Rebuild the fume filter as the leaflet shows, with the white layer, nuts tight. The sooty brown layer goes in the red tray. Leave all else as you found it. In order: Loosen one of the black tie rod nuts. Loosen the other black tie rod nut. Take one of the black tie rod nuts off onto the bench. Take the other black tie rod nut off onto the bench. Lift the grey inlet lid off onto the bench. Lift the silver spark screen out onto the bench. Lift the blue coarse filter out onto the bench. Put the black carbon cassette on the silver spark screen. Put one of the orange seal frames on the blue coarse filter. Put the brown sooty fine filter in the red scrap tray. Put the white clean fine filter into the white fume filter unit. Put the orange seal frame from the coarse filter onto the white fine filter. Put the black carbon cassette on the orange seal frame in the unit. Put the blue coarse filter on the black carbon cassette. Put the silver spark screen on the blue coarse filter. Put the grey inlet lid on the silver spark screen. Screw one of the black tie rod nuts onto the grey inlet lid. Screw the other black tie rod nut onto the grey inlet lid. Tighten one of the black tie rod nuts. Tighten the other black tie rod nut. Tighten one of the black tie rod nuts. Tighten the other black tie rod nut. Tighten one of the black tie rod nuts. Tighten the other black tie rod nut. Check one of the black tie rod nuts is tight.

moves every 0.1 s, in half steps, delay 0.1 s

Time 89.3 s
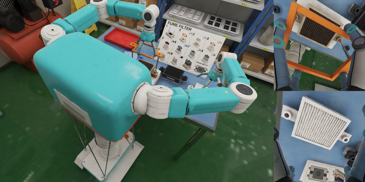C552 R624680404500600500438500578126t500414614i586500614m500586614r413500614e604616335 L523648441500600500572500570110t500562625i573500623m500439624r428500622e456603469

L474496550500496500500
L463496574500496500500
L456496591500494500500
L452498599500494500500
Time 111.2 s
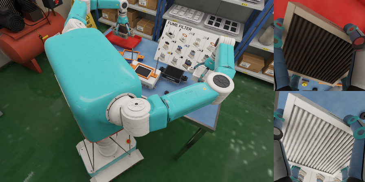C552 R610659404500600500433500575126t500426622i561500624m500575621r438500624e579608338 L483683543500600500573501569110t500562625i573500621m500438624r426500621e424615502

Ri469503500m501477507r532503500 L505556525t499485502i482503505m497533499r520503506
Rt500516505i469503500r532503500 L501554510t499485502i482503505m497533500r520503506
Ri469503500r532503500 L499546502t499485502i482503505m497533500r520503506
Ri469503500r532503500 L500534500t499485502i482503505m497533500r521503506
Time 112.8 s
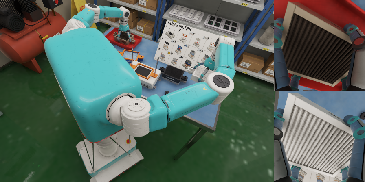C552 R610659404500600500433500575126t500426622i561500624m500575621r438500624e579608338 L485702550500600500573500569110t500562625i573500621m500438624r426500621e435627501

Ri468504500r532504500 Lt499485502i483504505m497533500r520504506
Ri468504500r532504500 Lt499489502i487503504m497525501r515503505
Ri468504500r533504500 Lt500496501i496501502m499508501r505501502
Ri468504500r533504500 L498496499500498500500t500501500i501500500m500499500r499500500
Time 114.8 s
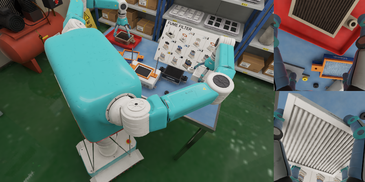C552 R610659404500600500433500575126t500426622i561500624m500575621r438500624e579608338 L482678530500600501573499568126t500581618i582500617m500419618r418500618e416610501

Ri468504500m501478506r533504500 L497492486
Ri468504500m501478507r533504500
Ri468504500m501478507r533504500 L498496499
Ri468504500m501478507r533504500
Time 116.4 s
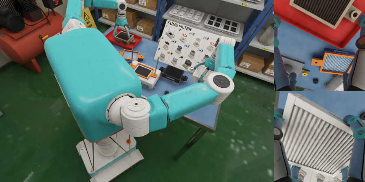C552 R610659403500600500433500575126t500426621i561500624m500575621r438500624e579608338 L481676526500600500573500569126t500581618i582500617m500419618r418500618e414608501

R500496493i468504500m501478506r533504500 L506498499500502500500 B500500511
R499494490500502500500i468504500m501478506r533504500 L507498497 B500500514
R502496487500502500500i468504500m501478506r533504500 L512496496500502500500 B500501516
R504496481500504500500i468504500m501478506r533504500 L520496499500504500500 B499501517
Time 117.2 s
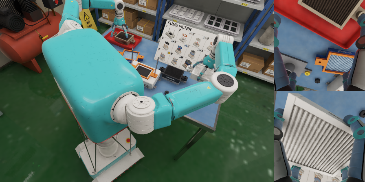C552 R609659407500600500431500573126t500426621i561500624m500575621r438500624e584608340 L477676526500600500571500571126t500581618i582500617m500419618r418500618e411610497

R510496462500508500500i467504500m501478506r533504500 L541498497500508500500 B499505523
R509494461500508500500i467504500m501478506r533504500 L542498496501508498500 B500506524
R510496461500508500500i467504500m501478506r533504500 L544498498501508498500 B500507524
R513498458500508500500i468504500m501478506r533504500 L549498499500510500500 B499508523
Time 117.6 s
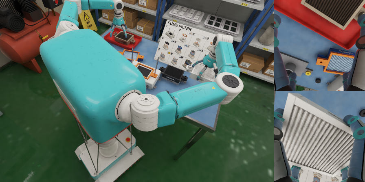C552 R608659409500600500431500572126t500426621i561500624m500575621r438500624e589608340 L475676526500600500570500571126t500581618i582500617m500419618r418500618e410612495

R515496451500510500500i468504500m501478506r533504500 L552496497500510500500 B498509523
R512494450500510500500i468504500m501478506r533504500 L552494495500510500500 B498510524
R510496453500510500500i467504500m501478506r533504500 L551496497500510500500 B497511524
R511498456500508500500i467504500m501478506r533504500e512490458 L550498499500508500500 B497513522
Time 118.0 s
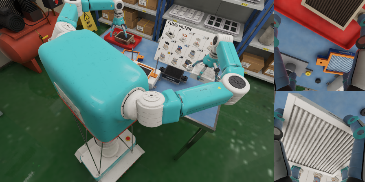C552 R609659409500600500431500572126t500426621i561500624m500575621r438500624e594608339 L475676527500600500570500571126t500581618i582500617m500419618r418500618e411615492

R514498454500508500500i468504500m501478506r533504500e511490456 L550498497501508499500 B496513523
R511494458500510500500i468504500m501478506r533504500 L547496498501508499500 B496515522
R510496457498510501500i468504500m501478506r533504500 L547496496500510500500 B496515522
R509494461500508500500i467504500m501478506r533504500 L543496498500508500500 B496516520
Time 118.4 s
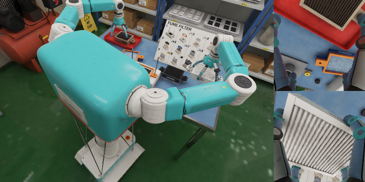C552 R609659409500600500431500572126t500426621i561500624m500575621r438500624e599607338 L476676527500600500570500572126t500581618i582500617m500419618r418500618e414616489

R513496459500508500500i467504500m501478506r533503500 L544500497500508500500 B496517518
R509496460500508500500i468504500m501478506r533503500 L540496496502508499500 B496518518
R507496464500506500500i468504500m501478506r533503500 L536496497502508499500 B496519515
R506496468501506502500i467504500m501478506r533503500 L534496499500506500500 B496520513
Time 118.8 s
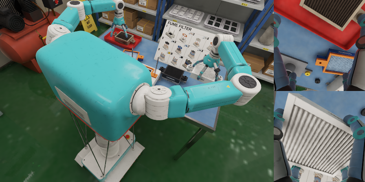C552 R609659409500600500431500573126t500426621i561500625m500575621r438500624e602606337 L477676527500600500570500571126t500581618i582500617m500419618r418500618e416617486

R506496471501506502500i467504500r533503501 L530496497500506500500 B496521512
R506496474500506500500i467504500r533503501 L526498496 B496521510
R502496479i468504500m501478506r533503500 L520496498502504499500 B496522508
R503496483500504500500i468504500r533503500 L516496498500504500500 B496522505
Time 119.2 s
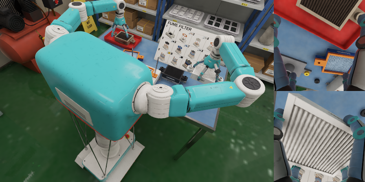C552 R610659407500600500432500573126t500426622i561500625m500575621r438500625e604606335 L478676527500600500571500570126t500581618i582500617m500419618r418500618e420618484

R502498486i467504500r533503500 L515496497
R502496486500502500500i467504500r533503500 L510498498500502500500
R500496490i467504500r533503500 L507498500
R500496493i467504500r533503500 L506498498
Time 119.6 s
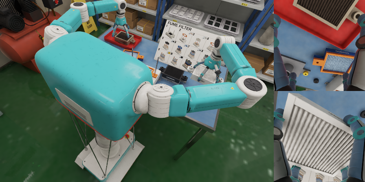C552 R610659405500600500433500574126t500426622i561500625m500575621r438500625e605605333 L480676527500600500572500569126t500581618i582500617m500419618r418500618e422618483

R499496496500502500500i467504500r533503500
R501496497i467504500r533503500 L502496499
Ri467504500r533503500
Ri467504500r533503500 L499496498500502500500
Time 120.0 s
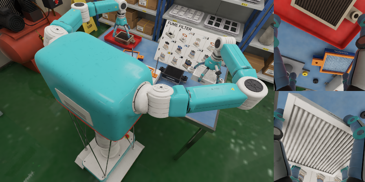C552 R610659405500600500434500575126t500426622i561500625m500575621r438500625e605605333 L481676527500600500572500569126t500581618i582500617m500419618r418500618e423618483

Ri467504500r533503500
Ri467504500r533503500
Ri467504500r533503500 Lt500503498i502500499m500497498r498500499 B500500500
R491490501t500515505i467504500r533503500 L502496492500498500500i503500498r497500498
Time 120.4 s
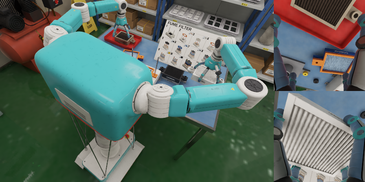C552 R610659405500600500434500575126t500426622i561500625m500575621r438500625e605605333 L481676527500600500573500569126t500581618i582500617m500419618r418500618e423618483

R483484507i467504500r533503500 L509494484500496500500
R459466511500498497500i467504500r533503500 L515490463502494499500
R438452519i467504500r533503500 L523486445502490499500
R427444529500496500500i467504500r533503500 L537496430500488500500
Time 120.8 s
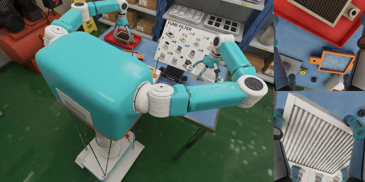C552 R606656406500600500433500574126t500426621i561500625m500574621r438500625e605604334 L483675523500600500571500571126t500584616i584500616m500416616r415500616e422617483

R421440533i467504500r533503500 L546502422498484501500
R414442533500496500500i467504500r533503500 L546510415498484501500
R406444533500496500500i467504500r533503500 L544516413500484500500
R406456533i467504500r533503500e480476555 L540522424500486500500
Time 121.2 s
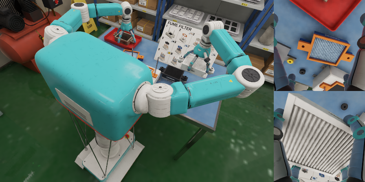C552 R590644413501600500431500573126t500426621i561500625m500574621r438500625e603600343 L492676507500600500563500578126t500584616i585500616m500416616r415500616e423618483

R410468535i467504500r533503500 L535524434500488500500
R410480535498498501500i467504500r533503500 L524520454500490500500
R407486535i467504500r533503500 L514512471
R407492535501498502500i467504500r533503500 L505504487499498498500
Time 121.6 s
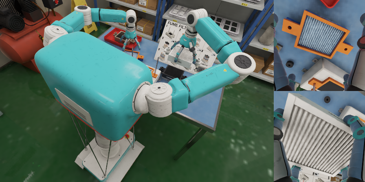C552 R570638421500600500430501572126t500426621i561500625m500574621r438500625e597596356 L499681493500600501555499583126t500584616i585500616m500416616r415500616e427622482

R409496534i467504500r533503500
R410498535i467504500r533503500
R409498537500498500500i467504500r533503500 L499496498
R407498535i467504500r533503500e447490561
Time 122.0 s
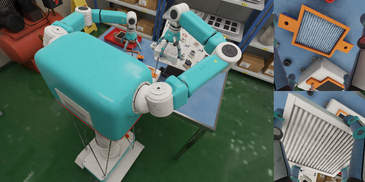C552 R551637430500600500430500571126t500426621i561500625m500574621r438500625e590596370 L500682492500600500555500584126t500584616i585500616m500416616r415500616e427622482

R409498534i467504500r533503500e442490560
R413498533i467504500r533503500e441496555
R418500530500498500500i467504500r533503500e440498551
R440510522i467504500r533503500e456504535
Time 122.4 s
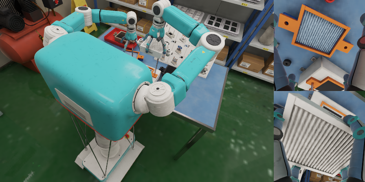C552 R532637438500600500429500571126t500426621i561500625m500574621r438500625e577594383 L500682492501600500555500584126t500584616i585500616m500416616r415500616e427622482

R463522513i467504500r533503500e476510519
R483528504i467504500r533503500
R494526499i467504500r533503500
R498522497i467504500r533503500
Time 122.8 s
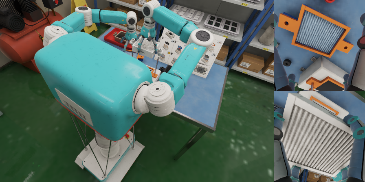C552 R523642442500600499429501570126t500426621i561500625m500574621r438500625e571596389 L500682492500600500555500584126t500584616i585500616m500416616r415500616e427622482

R499516498i467504500r533502500
R499512498i467504500r533502500
R499512498i467504500r533502500
R499506498i467504500r533502500
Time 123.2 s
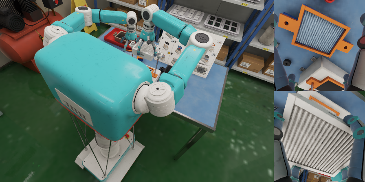C552 R523647441500600499429500570126t500426621i561500625m500574621r438500625e571599389 L500682492501600500555500584126t500584616i585500616m500416616r415500616e427622482

Ri467504500r533502500
R499496498i467504500r533502500
Ri467504500r533502500
Ri467504500r533502500
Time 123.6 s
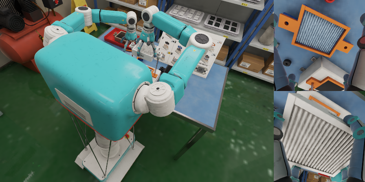C552 R523648442500600500429500570126t500426621i561500625m500574621r438500625e571599389 L500682492501600500555500584126t500584616i585500616m500416616r415500616e427622482

R499506498i467504500r533502500 L499508498
R499520498i467504500r533502500 L499522498500498500500
R499540498i467503500r533502500 L500544500
R501554497t500514505i467503500r533502500 L500560500501498502500
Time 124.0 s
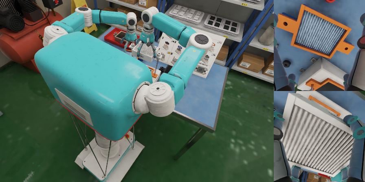C552 R523650442500600500429500570126t500426621i561500625m500574621r438500625e572601389 L500685492500600500554500584126t500584616i585500616m500416616r415500616e428624481

R499562498i467503500r533502500 L498560501
R499564498i467503500m501478506r533502500 L499550498
R499566498i467503500m501478506r533502500 L497540499
R499564498i467503500m501478506r533502500 L499530498t500496503i498500502m500503502r503500502
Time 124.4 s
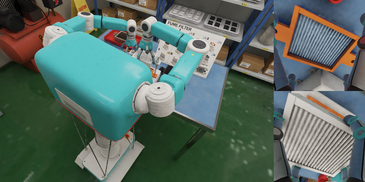C552 R523664442500600499429500570126t500425621i561500625m500574621r438500625e572608389 L500697492500600500554500584126t500584616i585500616m500416616r415500616e429630480

R499562498i467503500m501478506r533502500e501532497 L499516498500494500500t500488507i490500507m500511507r511500507
R499560498i467503500m501478506r533502500e499528498 L500504500500490500500t500487506i488500507m500512507r512500507
R499548498502500499500i467503500m501478506r533502500 L500498500500492500500t500488504i487500506m500512505r512500506
R499534498i467503500m501478506r533502500 Lt500493501i486500503m500513502r513500503
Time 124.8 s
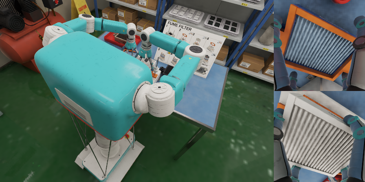C552 R523678442500600500429500570126t500425621i561500625m500574621r438500625e572616389 L500702492500600500551500586126t500575622i578500620m500423621r422500620e430632479

R500520500i467503500m501478506r533502500 Li501500500m500511501r499500500
R501518497t500512504i472503501m501482506r528502501 Lm500505500
R501510497t500505502i488501502m500493503r512501502 Lt500498500i502500500m500505500r498500500
R499500498500498500500t500499500i501500500m500501500r499500500 Lt500494500i502500499m500499500r498500499
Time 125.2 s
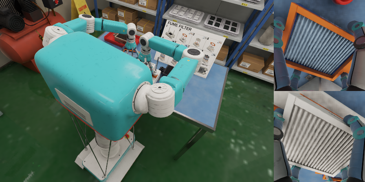C552 R523684441500600500428500570126t500425621i561500625m500575621r438500625e571619389 L500702492499600500549500587118t500568623i576500621m500436623r424500621e430632479

Rt500498500i502500500m500501500r498500500 Lt500497501i495500502m500503501r505500502
R499498498500502500500t500497499i503500500m500502499r497500500 Lt500496502i486500505m500512502r514500505
Rt500497499i503500501m500502499r497500501 Lt500490503i475500507m500525502r525500507
Rt500493495i514500495m500507495r486500495 Lt500483503i469500506m500530500r531500506
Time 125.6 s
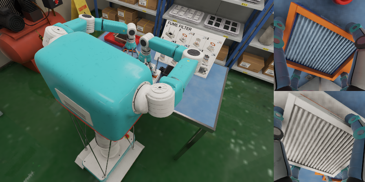C552 R523685441500600500428500570126t500421620i564500624m500578620r435500624e571620389 L500702492500600500549500587114t500564624i575500622m500437624r426500622e430632479

Rt500487490i520500491m500513491r481500491 Li470500506m500529500
Rt500493494i518500490m500509493r483500490 L499498498
Rt500498498m500504497
Rm500499500
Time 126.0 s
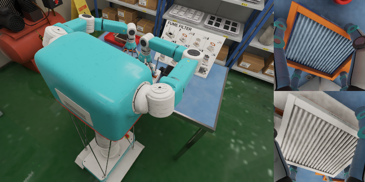C552 R523685441500600500429500570126t500411613i581500618m500588613r419500618e571620389 L500702492500600500549500587110t500562625i573500622m500439624r428500623e430632479

Rt500502501m500498501 L499492498
Rt500501501m500499501r498500499 L499486498
Ri501500500r499500500 L499478498
L499474498
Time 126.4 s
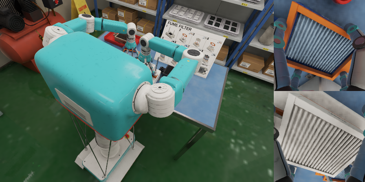C552 R523685441500600500429500570126t500413614i586500614m500587614r414500614e571620389 L500701492500600500549500587110t500562625i573500623m500439624r428500623e430632479

L499464498
L499456498
L499460498
L499472498
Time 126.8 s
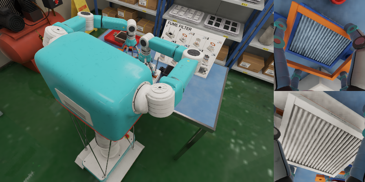C552 R523685441500600500429500570126t500413614i587500614m500587614r413500614e571620389 L500694492500600500549500587110t500562625i573500623m500439624r428500623e429628480

L499484498
hold
hold
R499484498
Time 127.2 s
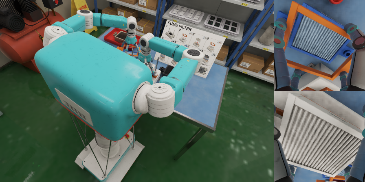C552 R523685441500600500429500570126t500413614i587500614m500587614r413500614e571620389 L500690492499600500549500587110t500562625i573500623m500439624r428500623e429627481

R499466498 L499494498
R499440498 L499482498
R499418498 L499466498501502497500
R499398498 L501438497499506498500
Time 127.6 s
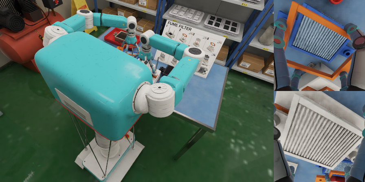C552 R523679441500600500429500570126t500413614i587500614m500587614r413500614e572616389 L500689492499600500549500587110t500562625i573500623m500439624r428500623e428626481

R498388497 L501412497500510500500
R498386497e497434499 L499394498500512500500t500486502i470501506m501529500r529501506e501470504
R504388499t500502501i498500501m500498502r502500501e497434495 L499386496500512500500e498444504
R533408502t500504502i494500503m500495502r505500503 L500384493500512500500e499432503
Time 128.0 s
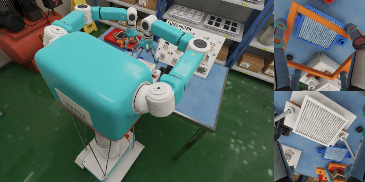C552 R523656441500600500429500570126t500413614i587500614m500587614r413500614e572604389 L500673492500600500555500584110t500562625i573500623m500439624r428500623e428619482

R567436502t500502501i498500501m500498501r502500501 L504384485500512500500i470501506m501530500r529501506
R595468507t500504502i495500503m500495503r505500503 L515398463500512500500i470501506m501530500r529501506
R608492508500502500500t500507504i490500505m500491505r510500505 L525416444500512500500i470501506m501530500r529501506
R612502507t500509504i486500506m500486506r514500506 L532448424498510501500i470501506m501530500r529501506
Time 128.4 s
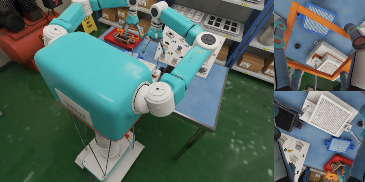C552 R536642442500600500429500570126t500416616i583500616m500584616r417500616e577597384 L502650488500600500562499579110t500562625i573500623m500439624r428500623e429606482

R612504507t500497499i504500498m500504499r496500498 L539474412500508500500i470501506m501530500r529502506
R611506509m500508496 L543490407500506500500i470502506m501530500r529502506e547476484
R608512508500502500500 L543496407500506500500i470502506m501530500r529502506e546478483
R598534505 L540498407500506500500i470502506m501530500r529502506e554488480
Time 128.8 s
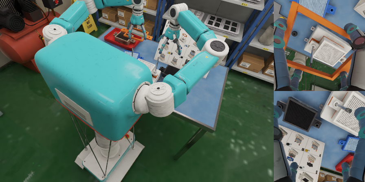C552 R560643444500600500429500571126t500418617i580500618m500581618r420500618e585599377 L509643471500600500567500574110t500562625i573500623m500439624r428500623e438601479

R584560505501504497500t500499499 L542500405500506500500i470502506m501530500r529502506
R554588504 L541500408498506501500i470502506m501530500r529502506
R526600502502504499500 L538500415500506500500i470502506m501530500r529502506
R509600499e503548501 L529510433500504500500i470502506m501530500r529502506
